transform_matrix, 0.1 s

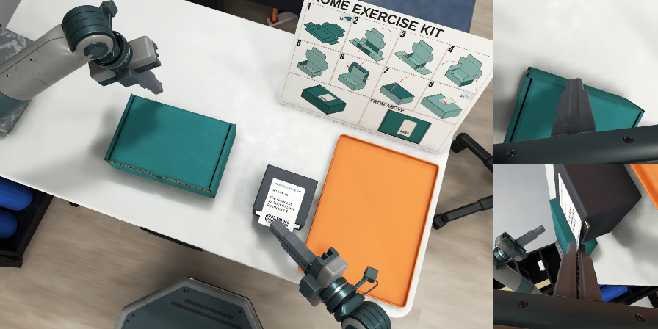R 451 -114 833, 50 82 -29, -50 0 -87, 0. L 657 241 866, 15 -20 -97, 52 -81 25, 0. Base. Camera 317 -93 1767, 25 9 -96, 33 -94 0
right matrix: 0.708 -0.501 0.498 0.451 -0.575 0.002 0.818 -0.114 -0.411 -0.865 -0.287 0.833; gripper: 0.000
left matrix: 0.838 0.525 0.152 0.657 0.546 -0.813 -0.203 0.241 0.017 0.254 -0.967 0.866; gripper: 0.000
base: 0.000 0.000 0.000

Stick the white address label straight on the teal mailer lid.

right matrix: 0.706 -0.503 0.497 0.459 -0.575 0.002 0.818 -0.114 -0.413 -0.864 -0.288 0.864
left matrix: 0.838 0.525 0.152 0.657 0.546 -0.813 -0.204 0.241 0.017 0.254 -0.967 0.866
